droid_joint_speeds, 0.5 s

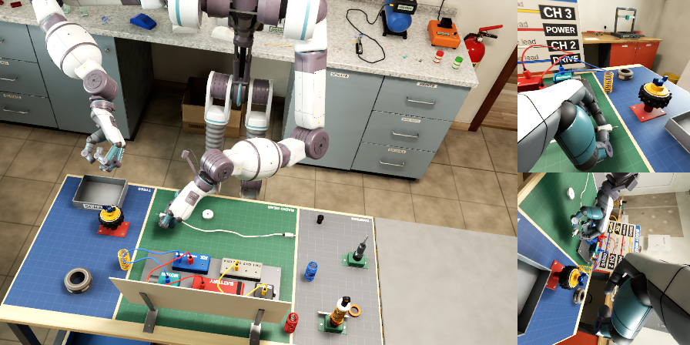R joints 7 84 -19 134 10 -33 4, 571 -375 207, 72 -38 -58, 47 88 0, 12, tips 24 36 133, 26 81 135, 9 54 92. L joints 31 13 -43 106 18 -62 55, 609 -160 42, -3 -55 -83, -100 9 -2, 1, tips 24 -41 133, 27 -70 136, 8 -55 82. Torso joints 549. Base. Camera 1475 116 1293, -67 0 -74, -10 99 10

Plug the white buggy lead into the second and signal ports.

[-0.01, 0.01, 0.01, 0.00, -0.01, 0.00, 0.02, 0.90, 0.000, 0.000, 0.000, 0.000, 0.000, 0.000, 0.000, 0.000, 0.000, 0.35, 0.28, -0.08, 0.27, 0.48, -0.27, -0.46, 1.00, 0.001, -0.004, -0.003, 0.001, 0.003, -0.002, 0.000, -0.001, 0.001, -0.002, 0.000, 0.000, 0.000]
